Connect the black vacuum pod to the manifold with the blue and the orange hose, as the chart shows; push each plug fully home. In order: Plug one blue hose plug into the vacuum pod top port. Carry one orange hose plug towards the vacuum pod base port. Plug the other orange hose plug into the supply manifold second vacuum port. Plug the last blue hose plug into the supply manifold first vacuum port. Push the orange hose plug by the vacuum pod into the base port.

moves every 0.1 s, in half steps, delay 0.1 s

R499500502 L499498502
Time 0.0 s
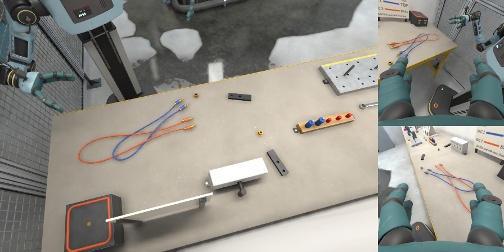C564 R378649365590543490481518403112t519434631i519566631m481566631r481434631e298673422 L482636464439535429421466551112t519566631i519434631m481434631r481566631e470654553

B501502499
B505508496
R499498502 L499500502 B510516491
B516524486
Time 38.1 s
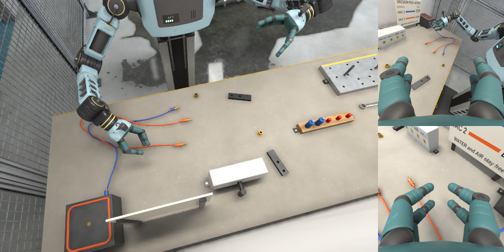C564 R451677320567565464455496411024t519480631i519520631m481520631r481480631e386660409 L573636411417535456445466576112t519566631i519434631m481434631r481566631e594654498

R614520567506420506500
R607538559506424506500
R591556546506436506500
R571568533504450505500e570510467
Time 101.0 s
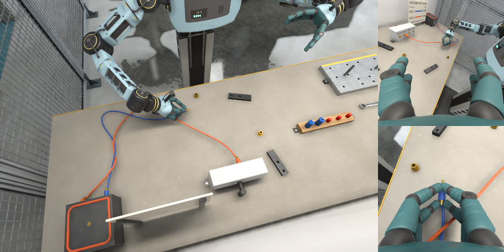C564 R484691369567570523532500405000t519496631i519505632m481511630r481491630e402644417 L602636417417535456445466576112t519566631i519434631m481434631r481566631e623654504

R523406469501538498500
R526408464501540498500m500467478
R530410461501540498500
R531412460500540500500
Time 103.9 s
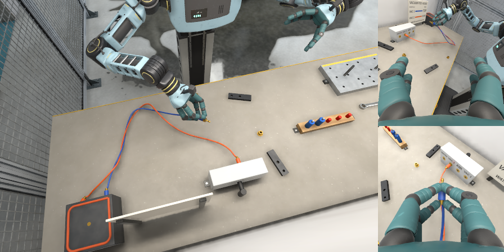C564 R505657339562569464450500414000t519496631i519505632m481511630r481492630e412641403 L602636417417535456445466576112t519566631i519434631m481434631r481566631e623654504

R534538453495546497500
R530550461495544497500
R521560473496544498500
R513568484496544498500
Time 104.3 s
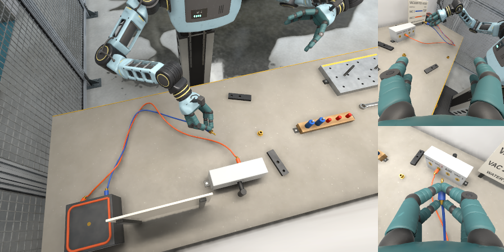C564 R510662331553568449431499428000t519496631i519505632m481511630r481492630e419645399 L602637417417535456445466576112t519566631i519434631m481434631r481566631e623654504

R508572489496546498500
R507572488496546498500
R507572483497544496500
R507570474497544496500
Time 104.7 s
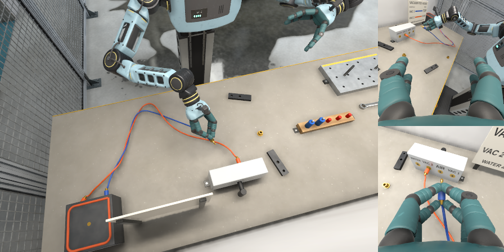C564 R512672328540567437416499445000t519496631i519505632m481511630r481492630e425651399 L602636417417535456445466576112t519566631i519434631m481434631r481566631e623654504

R508566468496544498500
R510560464496542498500e556516484
R512554461496536498500e548492474
R511548458496528498500e540474467
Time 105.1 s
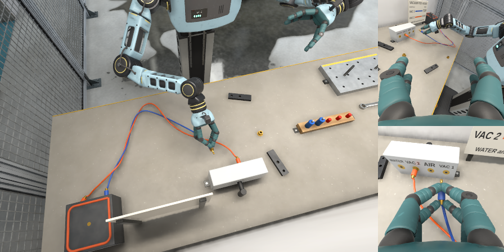C564 R513683323526566429406500465000t519496631i519505632m481511630r481492630e433657399 L602637417417535456445466576112t519566631i519434631m481434631r481566631e623654504

R507540456e534476470
R505532462
R502522474
hold
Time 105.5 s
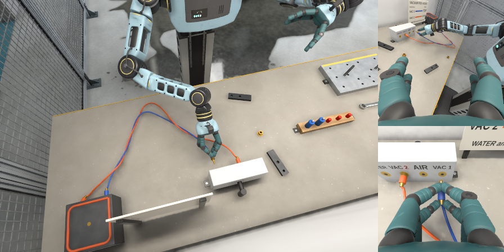C564 R515690316518565426403500477000t519496631i519505632m481511630r481491630e438653395 L602637417417535456445466576112t519566631i519434631m481434631r481566631e623654504

R498504495
hold
hold
hold
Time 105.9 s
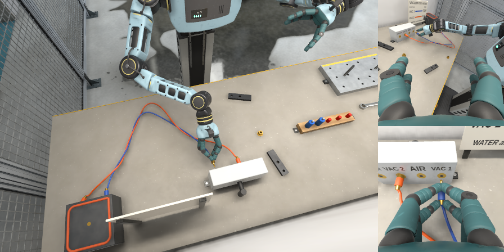C564 R515691314518565426403500477000t519496631i519505632m481511630r481491630e440653394 L602637417417535456445466576112t519566631i519434631m481434631r481566631e623654504

R499502493504502502500
R500504484508502502500
R502504479
R502500479
R502498483
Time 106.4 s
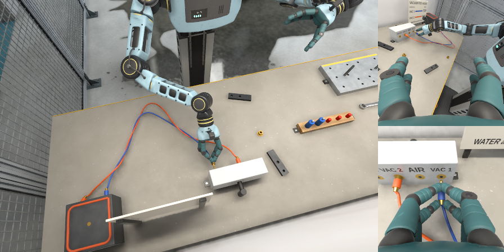C564 R516692312516567427402500478000t519496631i519505632m481511630r481491630e442653393 L602637417417535456445466576112t519566631i519434631m481434631r481566631e623654504

R501494485
R499494488500500500500
hold
hold
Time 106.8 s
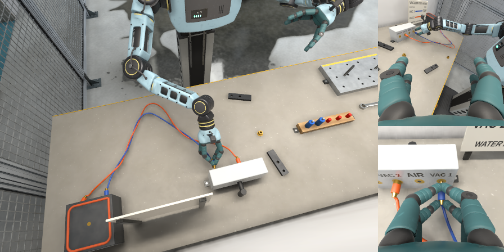C564 R516692310516567428402500478000t519496631i519505632m481511630r481491630e444652392 L602637417417535456445466576112t519566631i519434631m481434631r481566631e623654504

hold
hold
hold
R499498497494500499500
R501498494490500497500
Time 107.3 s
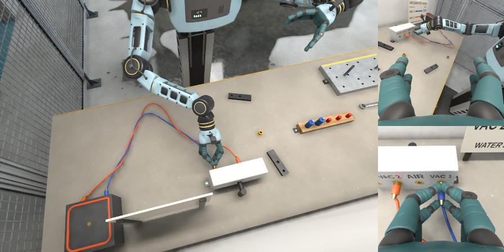C564 R516691309516568428402500478000t519496631i519505632m481511630r481491630e444652392 L602637417417535456445466576112t519566631i519434631m481434631r481566631e623654504

R502496492484500496500e493490496
R503498490482498495500e491472486
R502498488482498495500e489454478
R499500486486498497500e492448477
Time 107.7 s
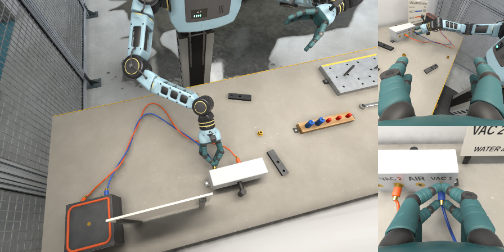C564 R517691309517563424402500478000t519496631i519505632m481511630r481491630e443651392 L602636418417535456445466576112t519566631i519434631m481434631r481566631e623654504

R497500485490500497500e499458481
R498498483
R500500479
R500500475
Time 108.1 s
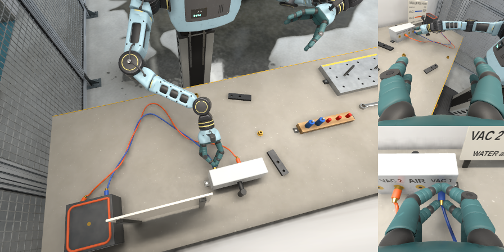C564 R517691308518558421403500477000t519496631i519505632m481511630r481491630e442644389 L602636418417535456445466576112t519566631i519434631m481434631r481566631e623654504

R501500473
R501498473
R501500480
R498498490
